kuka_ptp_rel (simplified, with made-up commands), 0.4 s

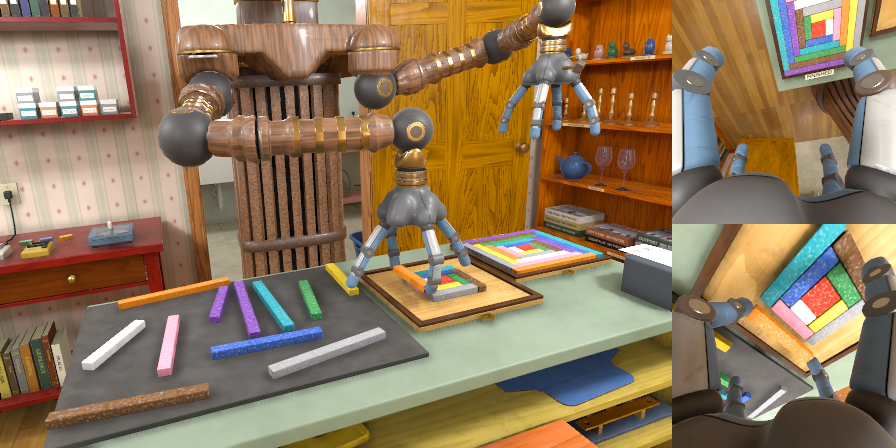R joints 16 81 -90 93 80 -90 74, 660 67 56, 1 0 -100, 100 4 1, 119, tips 0 -69 179, 127 0 172, 0 69 179, -130 0 170. L joints 97 103 -76 118 108 -96 148, 465 553 297, 0 0 -100, 57 -82 0, 195, tips 0 110 179, 110 0 179, 0 -110 179, -110 0 179. Torso joints 318. Camera 1461 -349 418, -91 30 -27, 32 95 -4

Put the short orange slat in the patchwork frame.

R: PTP_REL {A1 -0.24, A2 -1.23, A3 -0.75, A4 -0.74, A5 -0.90, A6 0.36, A7 0.13}
R: GRIP(104.8)
